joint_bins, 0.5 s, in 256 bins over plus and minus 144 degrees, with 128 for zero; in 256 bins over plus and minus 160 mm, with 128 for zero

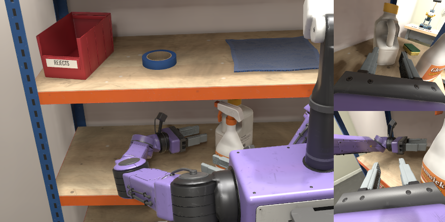R joints 112 -8 40 110 -39 85 124, 479 147 972, 74 67 -5, 67 -74 0, 45. L joints 66 32 99 43 155 73 -129, 690 150 953, 31 -95 -6, -95 -31 0, 50. Torso joints 760. Camera -707 340 1807, 88 -5 -47, -9 -99 -6

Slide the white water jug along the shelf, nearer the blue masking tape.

128 128 128 128 128 128 128 122 128 126 129 128 127 127 130 135 127
